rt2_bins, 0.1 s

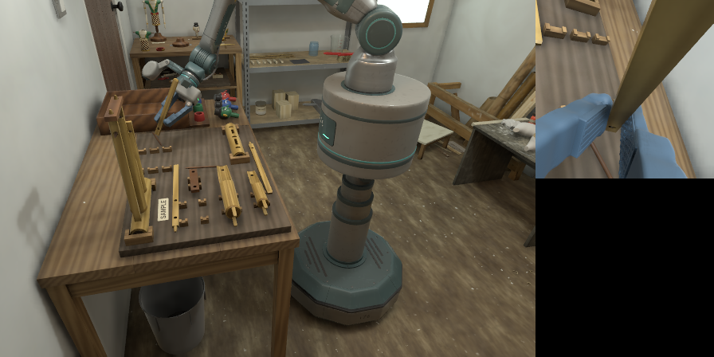R 706 -47 880, 64 49 -59, 76 -49 42, 14. Base. Camera 587 1023 1356, -18 -81 -56, -98 20 2

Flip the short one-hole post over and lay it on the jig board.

0 124 130 127 118 116 148 232 128 128 128
